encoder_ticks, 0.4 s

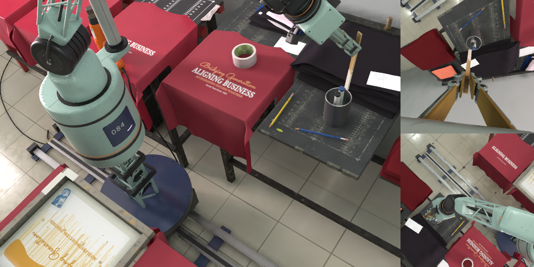R joints -20 27 110 64 25 -95, 777 415 333, 31 52 -80, -86 50 0, 15. Torso joints 233. Base. Camera 1091 -427 1127, -48 39 -79, 78 61 -17
1817,2357,3305,2773,2337,972,15,233,0,0,2048

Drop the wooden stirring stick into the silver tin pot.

1819,2412,3339,2965,2311,760,0,233,0,0,2048
